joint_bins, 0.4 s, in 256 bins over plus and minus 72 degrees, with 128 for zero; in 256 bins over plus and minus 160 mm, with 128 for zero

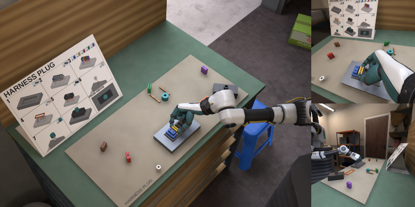R joints -5 33 109 18 -50 74, 495 -360 67, 45 45 -77, 71 -71 0, 13, tips 15 27 124, 15 64 125, 7 45 62, -10 43 56, -22 42 51. Torso joints 398. Base. Camera 589 401 1247, -1 -60 -80, -100 1 1

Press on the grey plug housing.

128 128 128 128 128 128 49 127 108 133 126 148 134 128 128 128 128 128 128 128 128 128 128 128 128 128
